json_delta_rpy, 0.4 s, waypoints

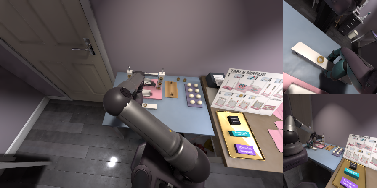R 323 315 29, 5 1 -100, -96 -28 -5, 34, tips 15 20 124, 24 69 126, 6 70 125, -10 40 66, -21 39 60. Base. Camera 5 181 745, 49 19 -85, 36 -93 0

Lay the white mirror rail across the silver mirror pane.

{"arm": {"position": {"x": -0.8, "y": 0.4, "z": 20.9}, "rotation": {"roll": 0.4, "pitch": 0.2, "yaw": -1.0}, "grip": 0.16, "thumb": {"thumb_x": 3.0, "thumb_y": 36.2, "thumb_z": -13.2}, "index": {"index_x": -2.3, "index_y": -17.6, "index_z": -5.5}, "middle": {"middle_x": -1.1, "middle_y": -18.3, "middle_z": -6.2}, "ring": {"ring_x": 0.0, "ring_y": 0.0, "ring_z": -4.7}, "little": {"little_x": 1.0, "little_y": 1.6, "little_z": -4.7}}}
